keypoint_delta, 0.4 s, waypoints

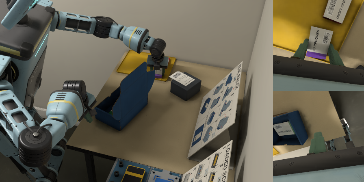R -206 990 1014, 15 97 21, -56 26 -79, 0. L 114 1109 1509, 4 96 27, 98 0 -18, 52. Base. Camera 1131, 0 64 77, 100 0 0

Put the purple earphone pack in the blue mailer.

R500500500 L472420477501500485526501505 B500500500
